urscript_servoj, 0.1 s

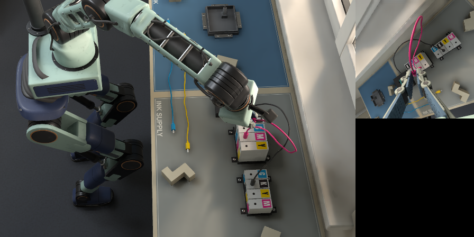R joints 59 40 10 53 19 85 -24, 482 -431 260, 36 23 -91, -41 -83 -37, 11. Torso joints 246. Base. Camera 196 -1036 1275, 9 53 -84, 99 -16 0
servoj([1.0354, 0.6969, 0.1724, 0.9246, 0.3264, 1.4884, -0.4244])
rq_move(234)
set_torso([0.246])
set_base([0.000, 0.000, 0.0000])

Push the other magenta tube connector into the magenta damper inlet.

servoj([1.0625, 0.7881, 0.1737, 0.7771, 0.3013, 1.4805, -0.5525])
rq_move(255)
